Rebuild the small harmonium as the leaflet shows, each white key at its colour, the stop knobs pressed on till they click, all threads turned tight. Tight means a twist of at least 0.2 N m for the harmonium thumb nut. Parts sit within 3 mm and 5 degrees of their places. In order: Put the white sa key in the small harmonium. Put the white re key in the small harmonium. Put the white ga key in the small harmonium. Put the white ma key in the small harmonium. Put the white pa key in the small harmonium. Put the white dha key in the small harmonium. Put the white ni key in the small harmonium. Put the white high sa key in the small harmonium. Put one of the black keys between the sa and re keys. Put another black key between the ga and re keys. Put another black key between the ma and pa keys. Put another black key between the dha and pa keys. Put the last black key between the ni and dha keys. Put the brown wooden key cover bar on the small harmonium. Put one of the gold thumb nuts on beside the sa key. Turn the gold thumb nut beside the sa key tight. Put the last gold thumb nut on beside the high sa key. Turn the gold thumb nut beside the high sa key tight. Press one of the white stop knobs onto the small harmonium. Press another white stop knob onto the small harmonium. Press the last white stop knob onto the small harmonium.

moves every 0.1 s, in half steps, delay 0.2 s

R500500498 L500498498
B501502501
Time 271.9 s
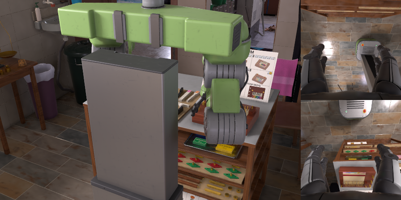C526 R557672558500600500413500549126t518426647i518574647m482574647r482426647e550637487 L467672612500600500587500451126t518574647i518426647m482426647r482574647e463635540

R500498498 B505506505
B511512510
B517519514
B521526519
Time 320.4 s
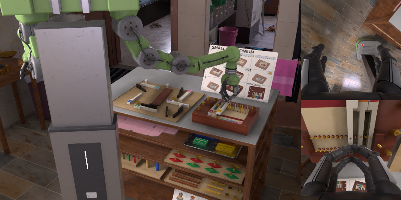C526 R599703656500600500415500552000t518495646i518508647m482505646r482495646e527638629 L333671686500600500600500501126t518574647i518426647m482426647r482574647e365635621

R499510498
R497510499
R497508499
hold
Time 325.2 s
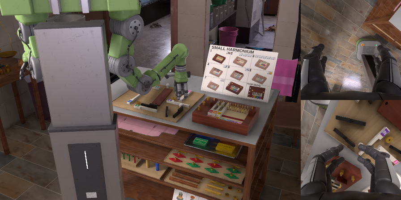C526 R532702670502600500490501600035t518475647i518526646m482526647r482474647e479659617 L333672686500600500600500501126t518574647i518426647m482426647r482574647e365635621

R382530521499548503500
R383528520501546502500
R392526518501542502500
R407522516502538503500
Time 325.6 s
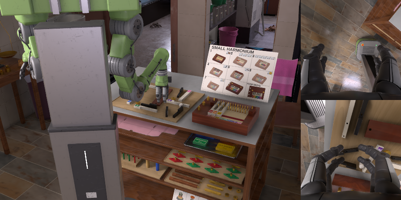C526 R507709675501600499525501597035t518475647i518526646m482526647r482474647e471664609 L333672686500600500600500501126t518574647i518426647m482426647r482574647e365635621

R435514510502526503500
R462508504501514502500
R484504501501506502500
hold
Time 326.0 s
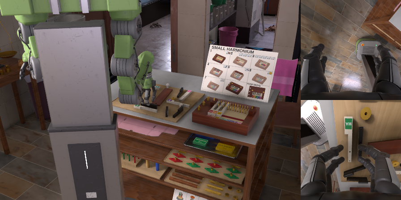C526 R489713678501600500548500588035t518475647i518526646m482526647r482474647e470666605 L333672686500600500600500501126t518574647i518426647m482426647r482574647e365635621

hold
hold
hold
hold
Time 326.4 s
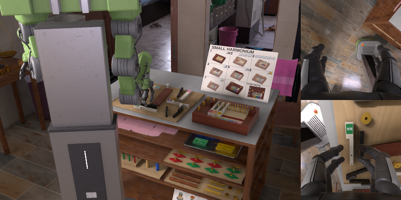C526 R486714679500600500552500585035t518475647i518526646m482526647r482474647e470666605 L333672686500600500600500501126t518574647i518426647m482426647r482574647e365635621

R502500499
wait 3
R500512500t500506500i500495500m500494500r500506500
R498528501500502500500t500512500i500489500m500488500r500511500
R498538501t500512500i500489500m500487500r500512500
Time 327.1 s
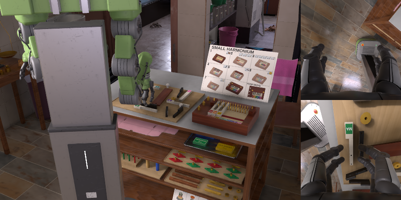C526 R486714679500600500552500585035t518475647i518526646m482526647r482474647e470666605 L333672686500600500600500501126t518574647i518426647m482426647r482574647e365635621

R500540500t500506500i500490500m500494500r500505500
R500530500t500503500i500495500m500496500r500505500
R499518498t500503499i500498499m500496499r500503499
R498516494t500507498i500494497m500493498r500509497
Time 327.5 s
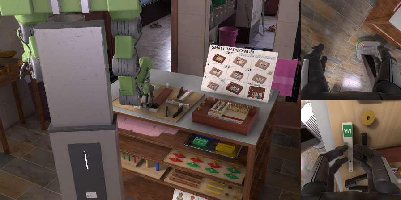C526 R486721680501600500553500585012t518487647i518514647m482512646r482485647e470668605 L333672686500600500600500501126t518574647i518426647m482426647r482574647e365635621

Ri500493497m500492497r500509497
R502502499r500507497
Rt500504498i500495498m500493497
Ri500496499m500494498r500506498
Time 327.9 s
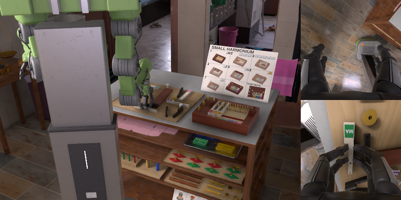C526 R486723679500600500553500585008t518489646i518513646m482511646r482487646e470668604 L333672686500600500600500501126t518574647i518426647m482426647r482574647e365635621

Rt500503499m500495498r500505499
Ri500495498m500493497r500506498
Rt500505499i500493498m500491497r500508498
R501500497t500506498i500491497m500490496r500509497
R501488497t500511495i500486494m500484492r500516493
R501476497t500513494i500482493m500480491r500519492
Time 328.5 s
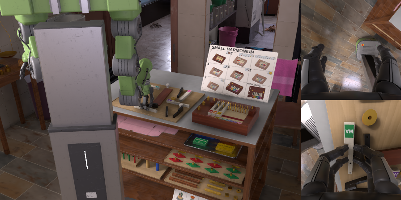C526 R486723680500600500553500585009t518489646i518513646m482511646r482487646e470668604 L333672686500600500600500501126t518574647i518426647m482426647r482574647e365635621

R502464499i500482492m500480490
R503460498
R510458493500496500500
R524458489500488500500
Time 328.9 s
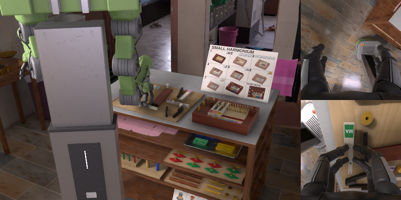C526 R486718679500600500553500585007t518489646i518512646m482510646r482487646e470667605 L333672686500600500600500501126t518574647i518426647m482426647r482574647e365635621

R553460479500478500500
R581462470498466501500
R601464464498458501500
R612466459499454498500
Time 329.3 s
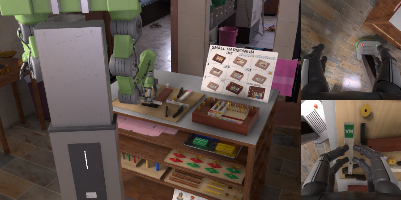C526 R494709676500600501542500591007t518489646i518512646m482510646r482487646e470666605 L333672686500600500600500501126t518574647i518426647m482426647r482574647e365635621

R616468457499452498500
R616470457499450498500
R617470456499452498500
R617472456499452498500
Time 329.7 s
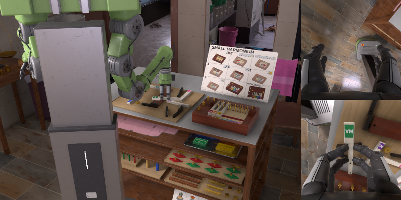C526 R517702668499600500509500600007t518489646i518512646m482510646r482487646e471662609 L333672686500600500600500501126t518574647i518426647m482426647r482574647e365635621

R616476457499452498500
R616480457499450496500
R617484456499450496500
R617488456499452498500
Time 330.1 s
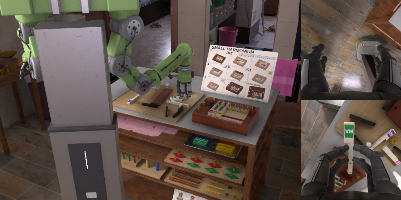C526 R541697659499600500474499597007t518489646i518512646m482510646r482487646e480656615 L333672686500600500600500501126t518574647i518426647m482426647r482574647e365635621

R616496457499452498500
R614504458501452497500
R614512458501452497500
R611518460501454497500
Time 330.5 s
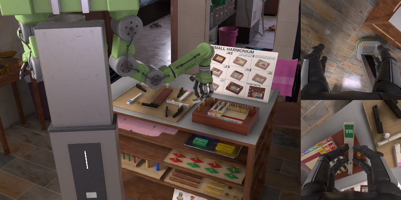C526 R563695651499600500445499584007t518489646i518512646m482510646r482487646e496651620 L333672686500600500600500501126t518574647i518426647m482426647r482574647e365635621

R597524465501460497500i500484493
R577524471499468496500
R549518480499478496500
R526510488501488497500
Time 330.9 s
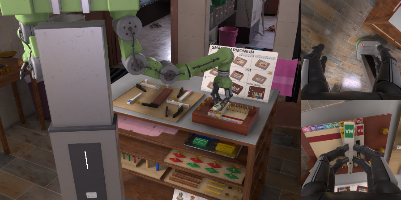C526 R588700642498600500419499559007t518489646i518512646m482510646r482487646e514646621 L334671686500600500600500501126t518574647i518426647m482426647r482574647e365635621

R508504494
R502500499501498497500
hold
R499498498501500497500
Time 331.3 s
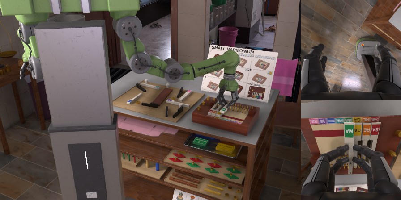C526 R593703640499600500415499553007t518489646i518512646m482510646r482488646e519644621 L333671686500600500600500501126t518574647i518426647m482426647r482574647e365635621

hold
hold
hold
hold
R496498498
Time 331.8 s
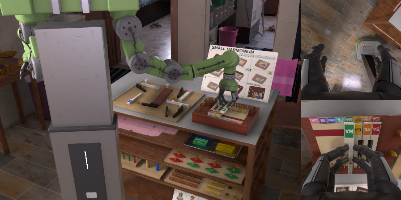C526 R593703640500600500415500552007t518489646i518512646m482510646r482488646e519645620 L333671686500600500600500501126t518574647i518426647m482426647r482574647e365635621

R494498499
hold
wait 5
R499498498500496500500
R499498498500492500500
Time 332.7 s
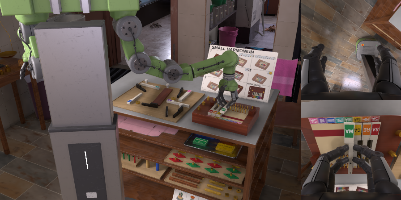C526 R593703640500600500415500552007t518489646i518512646m482510646r482488646e518645620 L333671686500600500600500501126t518574647i518426647m482426647r482574647e365635621

R498500497500492500500
R498502497
R498508497500498500500
R499510498
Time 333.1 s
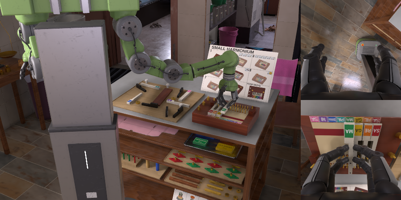C526 R593703640500600500413500549007t518489646i518512646m482510646r482488646e518645621 L333671686500600500600500501126t518574647i518426647m482426647r482574647e365635621

R497512499
R497512499m500479489
R499508498
R499502498
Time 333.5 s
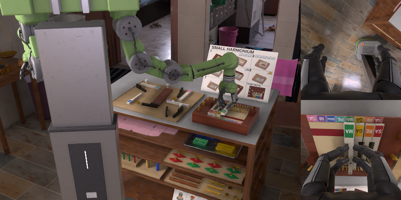C526 R593706640500600500412500548007t518489646i518512646m482510646r482488646e518645621 L333671686500600500600500501126t518574647i518426647m482426647r482574647e365635621

hold
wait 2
Rt500506497i500492497m500489495r500509496
Rt500501500i500499500m500499500r500501500
Rt500499500i500501500m500501500r500499500
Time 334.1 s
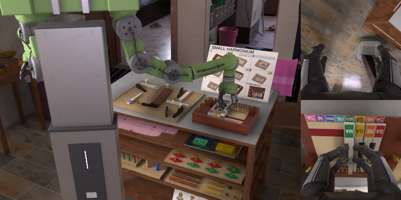C526 R593707640500600500412500548007t518489646i518512646m482510646r482487646e518646621 L333671686500600500600500501126t518574647i518426647m482426647r482574647e365635621

Rt500499500i500502500m500501500r500499500
Rt500498500i500502500m500502500r500498500
Rt500498500i500503500m500502500r500498500
Rt500493500i500506500m500508500r500494500
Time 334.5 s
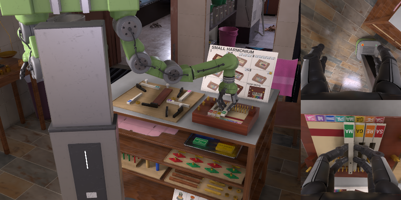C526 R593707640500600500412500548011t518487647i518514646m482512646r482485647e518646621 L333671686500600500600500501126t518574647i518426647m482426647r482574647e365635621

Ri500506501m500509501r500495500
Ri500505501m500507501
Ri500504501
R496496498
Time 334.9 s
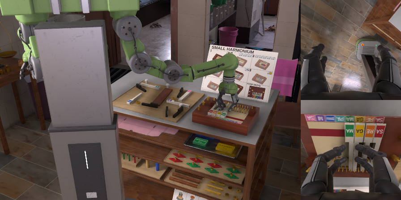C526 R593707640500600500412500548022t518481647i518519646m482519646r482480647e518646621 L333671686500600500600500501126t518574647i518426647m482426647r482574647e365635621

R496488498i500504501
R499482498i500502500
R499480498i500499500
R499484498i500497500m500499500
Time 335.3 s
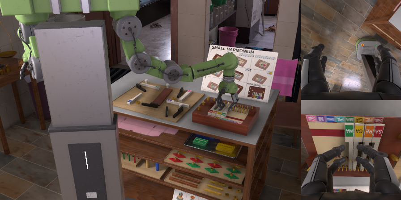C526 R593705640500600500412500548027t518480647i518523647m482521647r482480647e518646620 L333671686500600500600500501126t518574647i518426647m482426647r482574647e365635621

hold
hold
hold
R498488497t500495500i500505500m500505500r500495500
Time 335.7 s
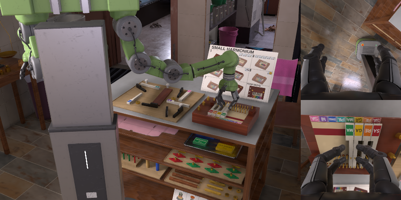C526 R593703640500600500412500548025t518480647i518521647m482520647r482480647e518645621 L333671686500600500600500501126t518574647i518426647m482426647r482574647e365635621

R497480499t500490500i500510500m500510500r500490500
R490474507500498500500
R481472518500492500500
R462472540502484499500
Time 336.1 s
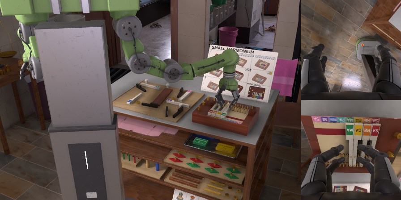C526 R593701640500600500412500548037t518473647i518526647m482526647r482474647e518644621 L333671686500600500600500501126t518574647i518426647m482426647r482574647e365635621

R441476563502476499500
R427482577499472498500
R422488585501468497500
R421496588501466497500
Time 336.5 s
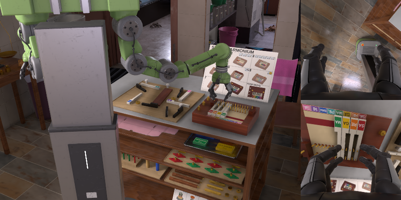C526 R586696648501600500408501538044t518470647i518530647m482530647r482470647e513645623 L333671686500600500600500501126t518574647i518426647m482426647r482574647e365635621

R419500587502468499500
R420506586502468499500
R420510586502468499500
R421512588503468498500
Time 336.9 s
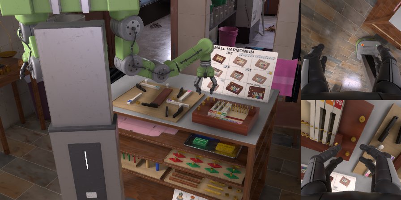C526 R567695670504600501401504513044t518470647i518530647m482530647r482470647e502647628 L333672686500600500600500501126t518574647i518426647m482426647r482574647e365635621

R420514586503466498500
R419518587503466498500
R420518589504468499500
R421520588504468499500
